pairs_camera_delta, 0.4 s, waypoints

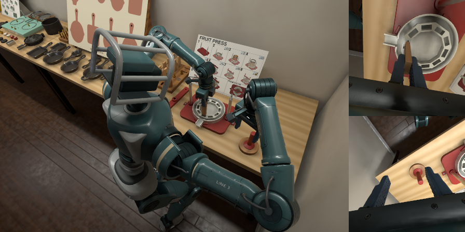R 256 58 710, 8 63 78, -60 -59 54, 69. L 154 -66 1020, 8 63 77, 55 -68 50, 11. Base. Camera 896, -8 -64 -77

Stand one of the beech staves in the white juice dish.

R: position x=+0 y=+0 z=+0 | L: position x=-3 y=+2 z=+1 grip=-11 | base forward=+0 left=+0 turn_left=+0.0
